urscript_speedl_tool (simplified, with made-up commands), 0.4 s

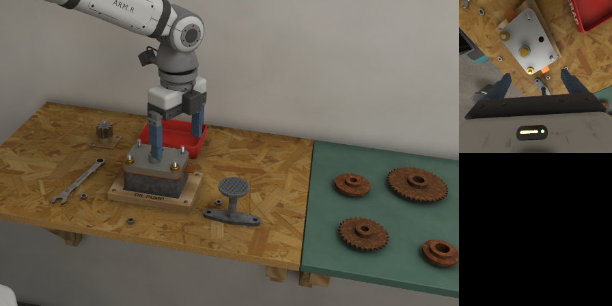R -68 552 911, 0 100 -1, 62 0 78, 101. Camera 685, 3 53 85, 100 -6 0

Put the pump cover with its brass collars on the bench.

speedl(in_tool([0.099, -0.010, 0.035, 0.00, 0.00, -1.02]), a=5)
rq_move(21)
